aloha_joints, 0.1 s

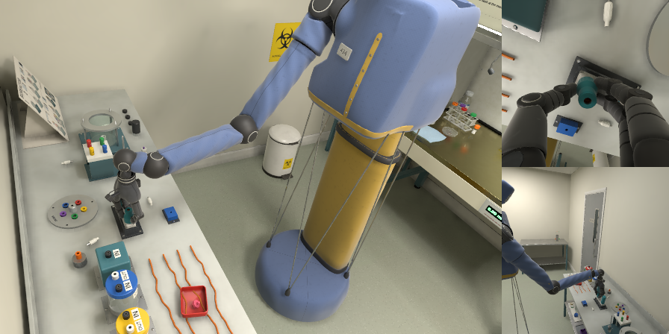R joints 34 0 -12 64 40 -99 47, 923 -197 77, 1 -1 -100, 23 -97 2, 25, tips 0 -24 176, 15 24 178, -15 23 177. Torso joints 927. Base. Camera 1231 767 1137, -52 -58 -62, -81 57 14
[0.597, 0.000, -0.217, 1.122, 0.699, -1.732, 0.827, 0.17, 0.000, -0.024, 0.176, 0.015, 0.024, 0.178, -0.015, 0.023, 0.177, 0.927, 0.000, 0.000, 0.000]

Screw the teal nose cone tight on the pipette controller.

[0.637, 0.000, -0.271, 1.054, 0.925, -1.743, 1.119, 0.07, 0.000, -0.004, 0.168, 0.015, 0.008, 0.173, -0.015, 0.008, 0.172, 0.927, 0.000, 0.000, 0.000]
